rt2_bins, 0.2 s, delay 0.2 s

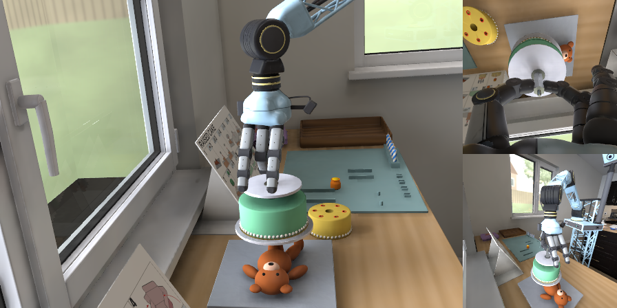R 698 557 1028, -1 6 -100, -21 98 6, 10, tips 0 -20 157, 30 104 172, 0 14 160, -30 101 173. Camera 235 1447 1398, 51 -81 -31, -86 -51 -9

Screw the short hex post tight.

0 128 127 128 128 128 62 255 128 128 128 128 125 130 128 128 128 128 128 128
